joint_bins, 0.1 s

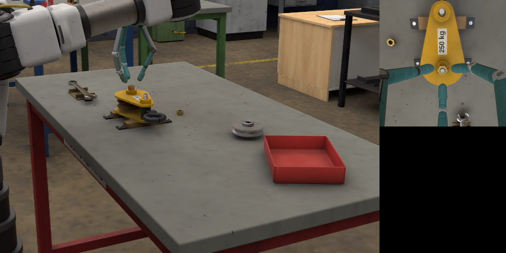R joints 108 -7 -87 80 -80 94 109, 414 230 113, 0 0 -100, -93 38 -1, 34, tips 0 -24 200, 20 12 200, -20 11 199. Torso joints 260. Base. Camera 35 -1388 516, 31 90 -31, 95 -32 1

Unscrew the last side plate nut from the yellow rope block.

127 128 127 129 127 127 128 34 128 125 129 133 131 130 123 131 129 128 128 128 128
